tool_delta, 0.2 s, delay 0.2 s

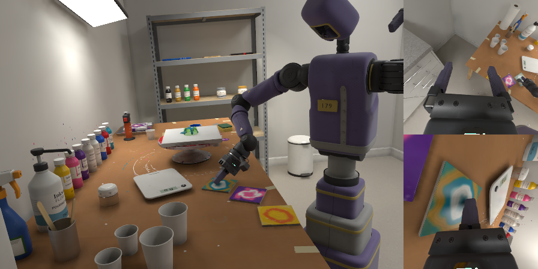R 19 426 968, -71 65 -27, -61 -76 -23, 0. L 410 -32 591, -73 48 -48, -54 2 84, 68. Camera 448, -2 25 97, 100 8 0

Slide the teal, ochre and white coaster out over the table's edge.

R456463464498494505500 L500500500500500500500
